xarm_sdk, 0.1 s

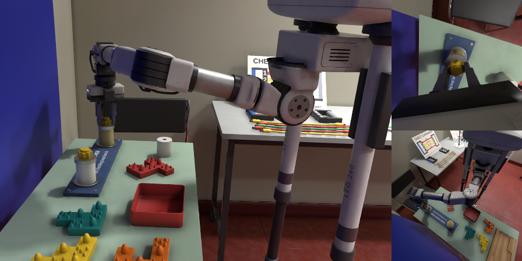R 692 -369 100, 0 0 -100, -96 -27 0, 35. Base. Camera 723 830 477, -26 -91 -32, -96 26 5
arm.set_servo_cartesian([691.7, -368.8, 100.0, -179.8, -0.1, -74.4])
arm.set_gripper_position(268)
base.move(0.0, 0.0, 0.0)

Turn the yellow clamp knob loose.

arm.set_servo_cartesian([691.3, -369.7, 100.5, -180.0, -0.2, -53.3])
arm.set_gripper_position(2)
